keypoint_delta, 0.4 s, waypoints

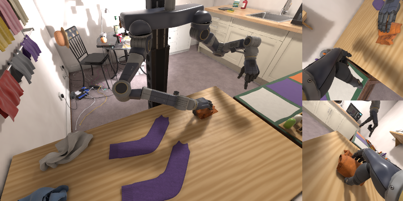R 292 639 609, 32 93 16, 83 -35 42, 76, tips 15 3 124, 21 94 125, 4 95 125, -13 92 122, -27 90 109. L 560 526 734, 0 100 0, 9 0 100, 70, tips 15 12 123, 15 -103 125, 6 -43 74, -10 -40 66, -22 -39 60. Base. Camera 1449, -2 67 74, 100 3 0

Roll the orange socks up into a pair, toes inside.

R503503502524491512484505492t500515500i500489501m500492500r500492500l500496500 L500500500500500496500500504t500500500i500497499m500500500r500500500l500500500 B500500500
